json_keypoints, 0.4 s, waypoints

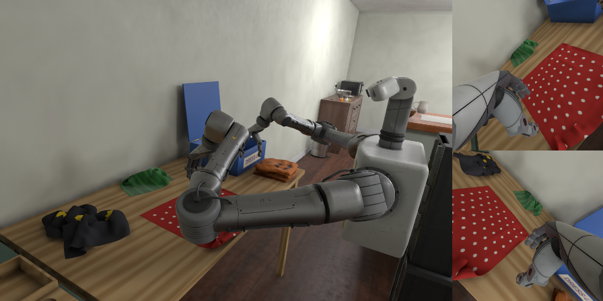R 596 -233 994, -16 -4 -99, 96 21 -17, 66, tips 12 9 134, 25 92 135, 6 92 135, -12 93 131. L 597 139 992, -17 5 -98, -95 26 18, 66, tips 12 -10 134, 25 -92 135, 6 -92 135, -11 -93 131. Base. Camera 62 974 1426, 46 -83 -31, -86 -50 7
{"right": {"points": [615.3, -229.1, 1111.8, 553.9, -242.3, 1000.8, 637.2, -224.3, 986.3], "thumb": [11.8, 9.5, 134.2], "index": [24.8, 92.2, 135.3], "middle": [6.1, 92.0, 135.0], "ring": [-11.6, 92.6, 131.4]}, "left": {"points": [617.1, 133.7, 1110.6, 555.6, 150.7, 1000.2, 637.5, 128.3, 984.8], "thumb": [11.9, -9.8, 133.6], "index": [24.6, -92.2, 135.5], "middle": [6.5, -92.5, 135.1], "ring": [-11.5, -92.7, 131.3]}, "base": [0.0, 0.0, 0.000]}

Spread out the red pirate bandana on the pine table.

{"right": {"points": [712.7, -209.8, 1041.4, 660.5, -210.3, 925.0, 747.1, -209.1, 918.5], "thumb": [11.6, 9.3, 134.1], "index": [24.8, 92.8, 135.3], "middle": [6.1, 92.1, 135.0], "ring": [-11.6, 92.7, 131.4]}, "left": {"points": [743.9, 161.4, 1041.9, 692.2, 167.5, 925.4, 778.1, 157.6, 919.0], "thumb": [11.7, -9.5, 133.6], "index": [24.6, -92.4, 135.5], "middle": [6.4, -92.6, 135.1], "ring": [-11.4, -92.9, 131.4]}, "base": [0.1, 0.1, 0.001]}
